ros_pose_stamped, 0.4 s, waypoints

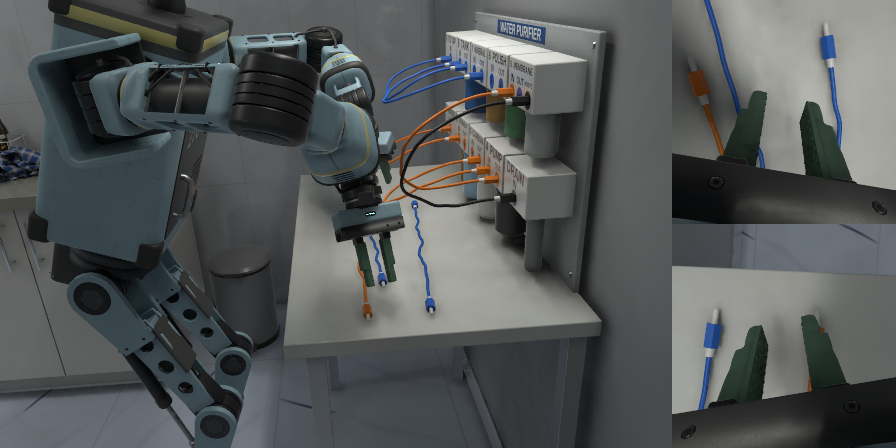R 442 -297 73, 14 -46 -88, -96 -29 -1, 28. L 480 144 102, 26 35 -90, 89 -44 9, 28. Base. Camera 392 -1135 529, -2 92 -39, 100 -1 -7
right_pose: {position: {x: 0.4416, y: -0.2968, z: 0.0731}, orientation: {x: 0.778, y: -0.578, z: 0.201, w: 0.145}}
right_gripper: {position: 0.0281}
left_pose: {position: {x: 0.4795, y: 0.1435, z: 0.1023}, orientation: {x: -0.823, y: -0.521, z: -0.210, w: 0.080}}
left_gripper: {position: 0.0281}
base: {forward: 0.0000, left: 0.0000, turn_left: 0.000}

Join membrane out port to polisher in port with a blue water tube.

right_pose: {position: {x: 0.5297, y: -0.2626, z: 0.0529}, orientation: {x: 0.654, y: -0.717, z: 0.165, w: 0.179}}
left_pose: {position: {x: 0.5629, y: 0.1591, z: 0.0533}, orientation: {x: -0.717, y: -0.652, z: -0.185, w: 0.163}}
base: {forward: 0.0002, left: 0.0000, turn_left: 0.000}
